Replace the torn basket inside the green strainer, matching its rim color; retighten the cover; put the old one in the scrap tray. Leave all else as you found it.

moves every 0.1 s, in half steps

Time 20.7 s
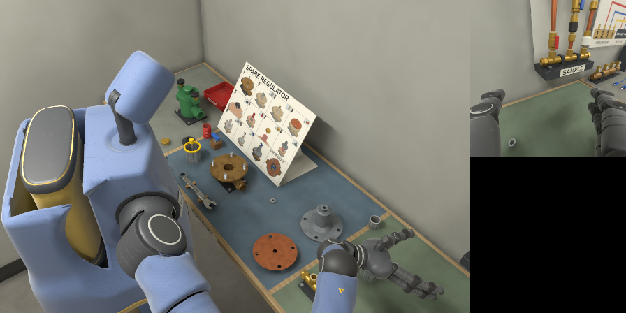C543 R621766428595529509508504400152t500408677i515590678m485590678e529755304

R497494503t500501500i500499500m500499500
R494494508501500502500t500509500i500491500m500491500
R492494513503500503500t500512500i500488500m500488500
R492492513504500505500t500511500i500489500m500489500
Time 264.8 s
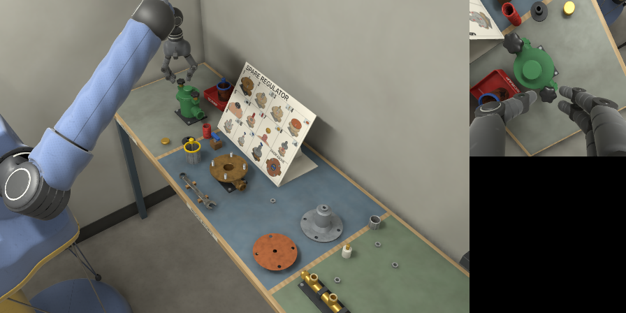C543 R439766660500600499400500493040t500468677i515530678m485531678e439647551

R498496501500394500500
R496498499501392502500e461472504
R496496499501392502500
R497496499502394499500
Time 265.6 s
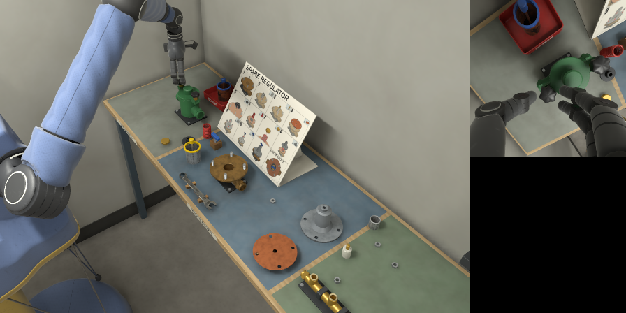C543 R439766660500600500510500400040t500468677i515530678m485531678e421634552

R497498499501404502500e494502506
R499502498501410502500e504508505
R497506499500422500500e506512506
R496508499500442500500
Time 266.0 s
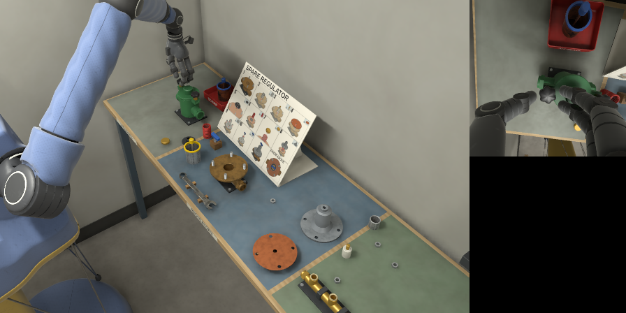C543 R439767660500600500569500428040t500468677i515530678m485531678e420633552

R496502501500472500500
hold
hold
R497498499
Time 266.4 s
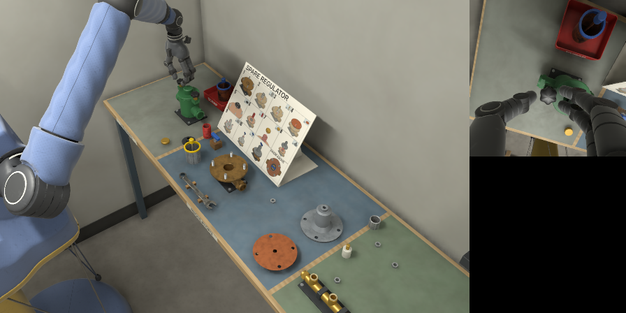C543 R438767660500600500578500437040t500468677i515530678m485531678e419633553

R497502499t500506500i500495500m500495500e514514504
R497508499e520518504
R500510500t500506500i500495500m500495500e517518507
R498508501t500506500i500495500m500495500
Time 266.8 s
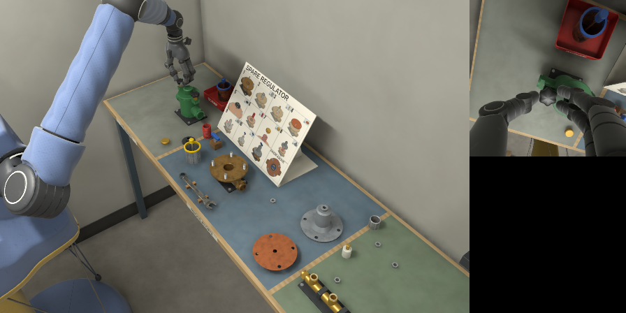C543 R439769660500600500578500437030t500473677i515526678m485526678e422635553

Rt500501500i500495500m500495500
Ri500495500m500495500
R497496499t500508498i500496499m500496499
R497496499500502500500t500525490i500485494m500484494
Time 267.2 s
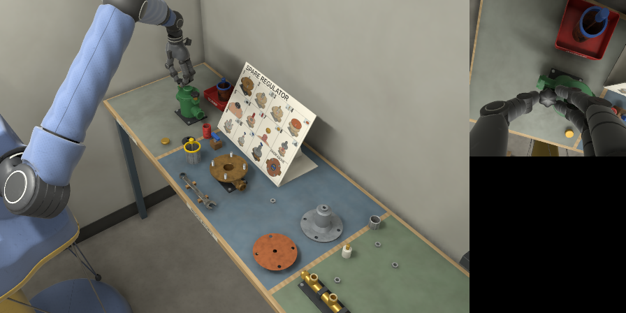C543 R439769660500600500578500437026t500474677i515522678m485523678e422635553

R497496499500510500500t500539480i500473488m500473488
R497496499500522500500t500543475i500469485m500469485
R497496499502542499500i500468486m500469486
R499496498502572499500i500468485
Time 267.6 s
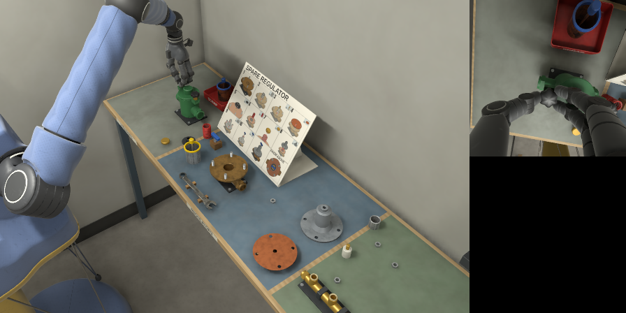C543 R438770660500600500565500424021t500478676i515522677m485521677e424636552

R499496498500592500500
R499496498500600500500
R499496498500600500500
R497496499500600500500
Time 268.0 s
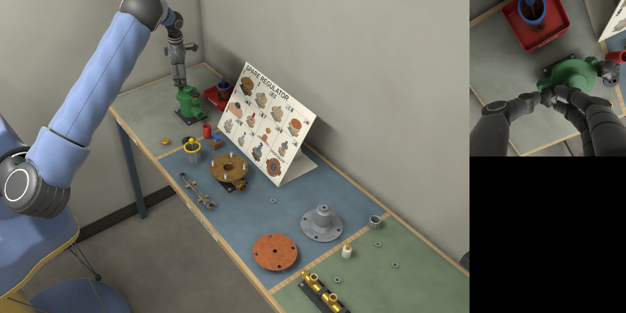C543 R439770660500600500500500400021t500478676i515521677m485521677e433643552

R497496499500602500500e533540506
R497496499500600500500
R497496499500600500500
R497496497499600498500
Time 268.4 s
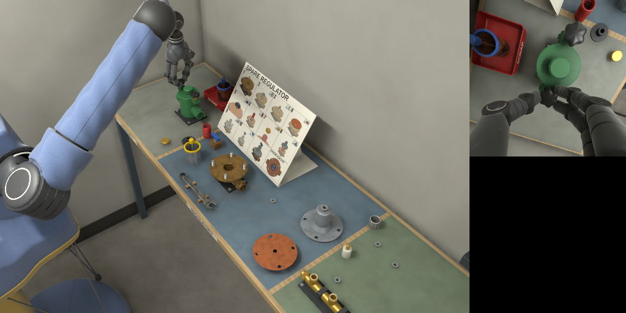C543 R439770660500600500431500428021t500478676i515521677m485521677e441650551

R495496497499600498500e523540507
R496496499500600500500
R496496499500600500500
R496496499499600498500e518538509
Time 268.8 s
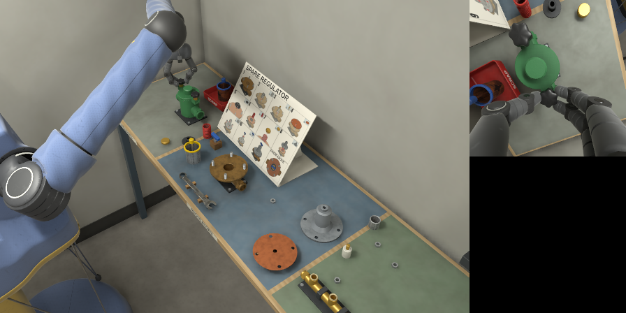C543 R439770660499600500400499494021t500478676i515521677m485521677e448659551

R494496500499600498500
R494496500499600498500
R494496500500602500500e515538508
R494496500500602500500
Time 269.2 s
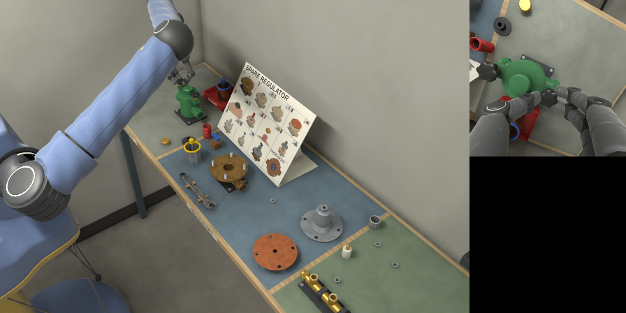C543 R439770659500600500423500563020t500478676i515521677m485520677e452665552

R494496502499584498500
R492498501499546498500t500541477i500467485m500473488
hold
hold
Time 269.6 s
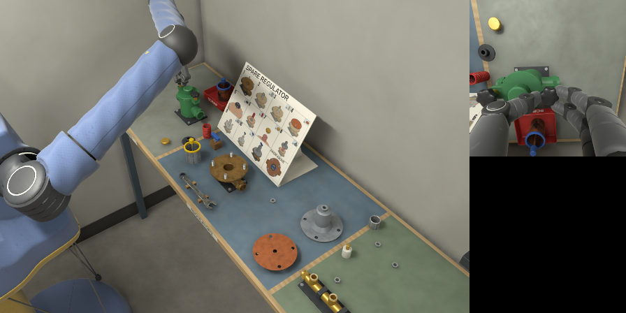C543 R440770660500600500451500587019t500478676i515522677m485518676e454669552

Rt500534483i500472488m500480491
Rt500514495i500489496m500492497
Rt500499500i500501500m500501500
Rt500498500i500502500m500502500
Rt500497500i500503500m500503500
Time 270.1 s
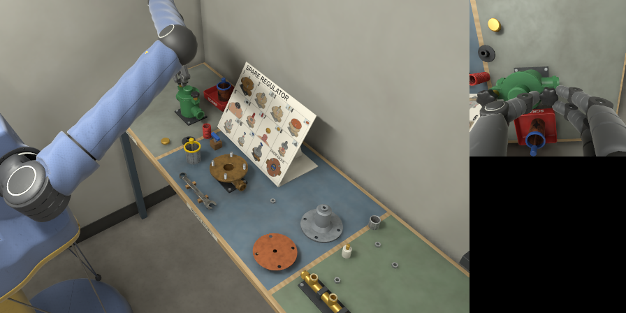C543 R439769660500600500452500588025t500474677i515524678m485520677e454669552

Rt500498499i500504500m500503500
Rt500494499i500506500m500510500
Rt500493500i500505500m500510501
Rt500492500i500504500
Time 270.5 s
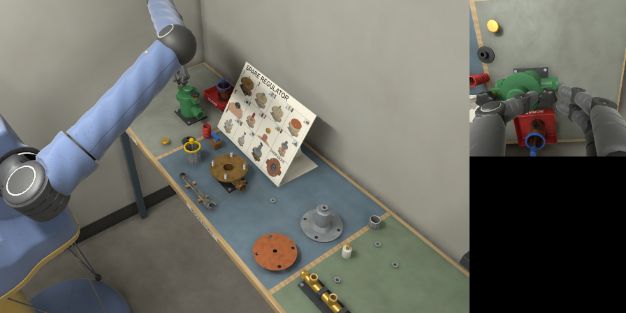C543 R439769660500600500452500588036t500471675i515529678m485529677e454669552

Rt500492501m500503501
R497496499t500492501
R497488499t500492502e490490503
R499478498t500492502e485478500
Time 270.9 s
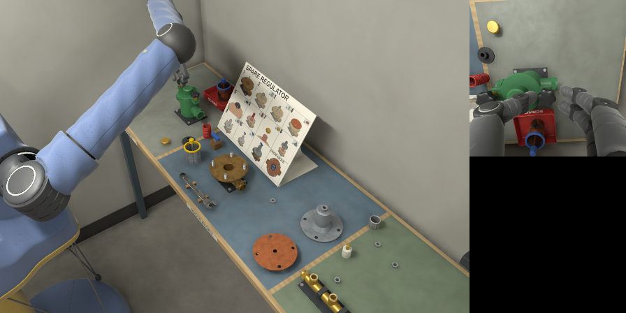C543 R439768660500600500452500588041t500467676i515531678m485531678e453668552

R499470498e479466500
R497470499e475464502
R496478501t500501500e480476502
Rt500504500
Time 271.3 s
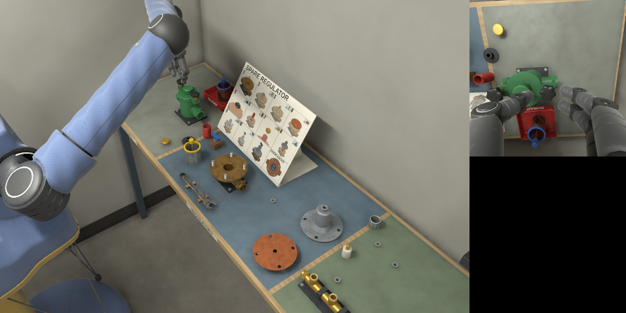C543 R439763660500600500452500588045t500463677i515531678m485531678e449660551

Rt500505499
hold
R497496499t500498500i500504500m500505500
R497484497511494496500t500488500i500513500m500513500e514484479
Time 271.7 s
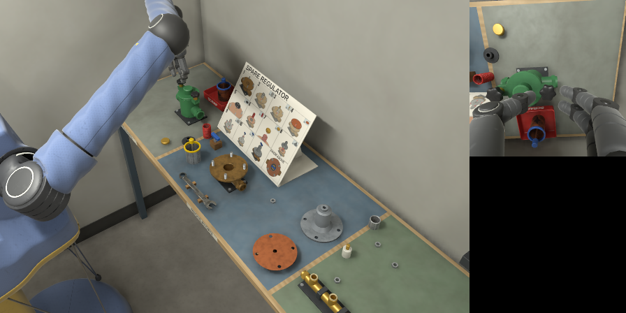C543 R439763660501600501452500588045t500465676i515533678m485533678e449660551

R496472495522488491500t500480500i500521500m500521500e532468450
R496464493528488489500t500475500i500526500m500525500e543470438
R494462496528488489500i500519500m500519500
R497466497527486487500
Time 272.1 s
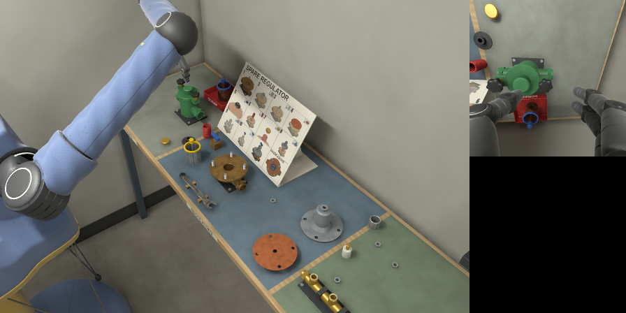C543 R439756659508597521443488581095t500440677i515558678m485558678e457652539

R497466497527486487500
R495466497527486487500
R494466496527488485500
R495464497527488485500
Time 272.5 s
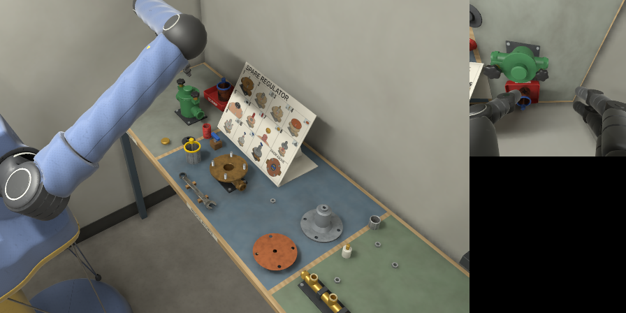C543 R438749659516590541433479572099t500439677i515560678m485560678e463648527

R495464497527488485500e523488453
R497468497524488484500e518488458
R497472497522490484500e518494465
R495482497514494491500
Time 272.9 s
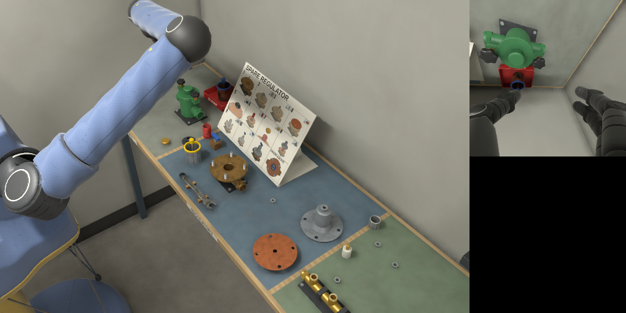C543 R438742659521579557426475562099t500439677i515560678m485560678e467645518

R497494499505498496500
hold
R496498501
hold
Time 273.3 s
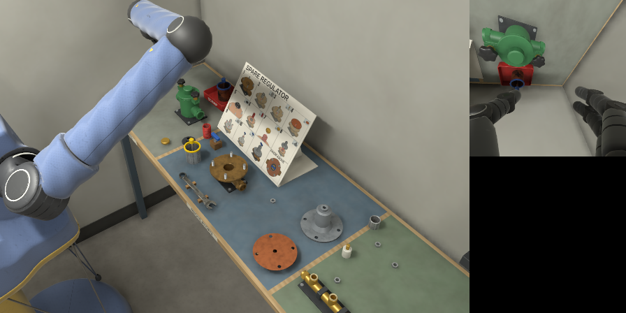C543 R438742659522579558425475562099t500439677i515560678m485560678e467645517

hold
hold
hold
hold
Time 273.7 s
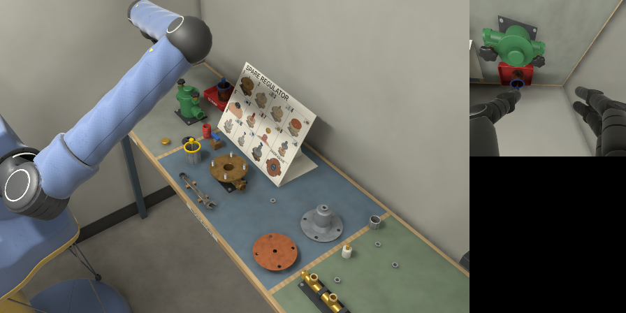C543 R439742659522579558425475562099t500439677i515560678m485560678e467645517

hold
hold
hold
hold
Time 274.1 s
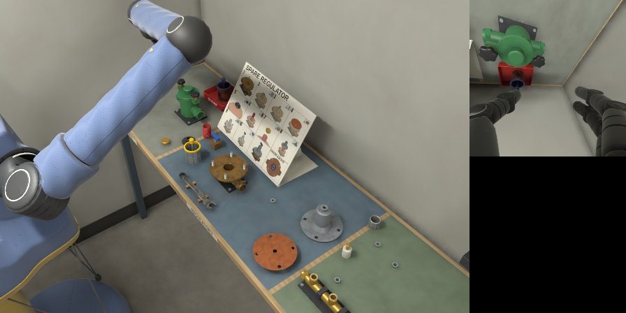C543 R439742659522579558425475562099t500439677i515560678m485560678e467645517

done
